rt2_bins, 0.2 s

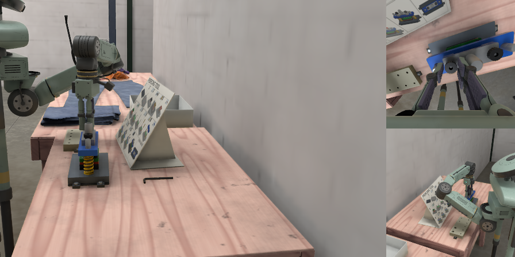R 322 -415 151, 0 0 -100, -66 -75 0, 31. Base. Camera -191 -1710 497, 56 79 -25, 82 -58 4

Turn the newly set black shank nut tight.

0 129 127 128 128 128 209 189 128 128 128
